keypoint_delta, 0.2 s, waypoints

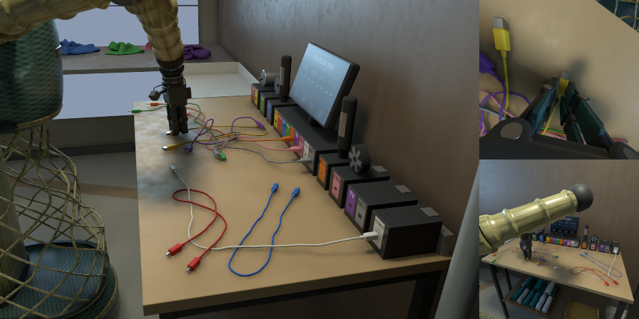R -184 500 1281, 6 100 3, -43 0 90, 15. Base. Camera 523, 1 43 90, 100 -2 0

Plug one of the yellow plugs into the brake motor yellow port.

R502472501491500512503500485 B500500500
